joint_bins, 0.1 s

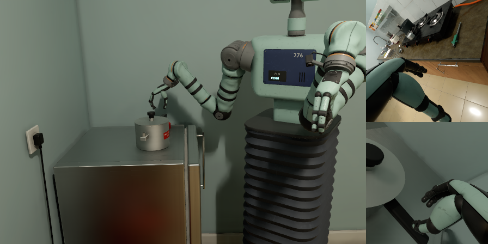R joints -15 16 76 133 75 -130 53, 104 -601 1001, 1 1 -100, 47 -88 0, 37, tips 12 14 105, 20 64 106, 5 64 105. L joints 59 -10 30 107 43 -154 45, 528 223 1145, 0 0 -100, -100 0 0, 81, tips 13 10 103, 18 -89 104, 3 -90 105. Torso joints 325. Base. Camera 1267 374 1349, -78 -56 -27, -58 82 -3

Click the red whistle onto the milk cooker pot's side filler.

124 123 138 119 124 144 109 115 128 128 128 128 128 128 128 128 128 128 128 128 128 128 128 128 255 128 128 128 128 128 128 128 128 128 128 128 128 128
